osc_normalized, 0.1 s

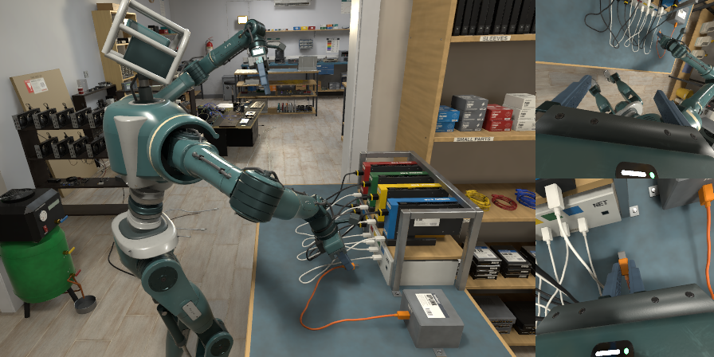R 387 -488 898, 42 -28 -86, -56 -83 0, 14. L 453 10 1329, -9 -43 -90, -58 -71 40, 110. Base. Camera -247 -1049 1514, 51 77 -39, 83 -56 -3

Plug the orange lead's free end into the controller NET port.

[0.097, 0.007, -0.053, 0.000, 0.000, 0.000, 1.00, 0.000, 0.000, 0.000, 0.000, 0.000, 0.000, -1.00, 0.000, 0.000, 0.000]
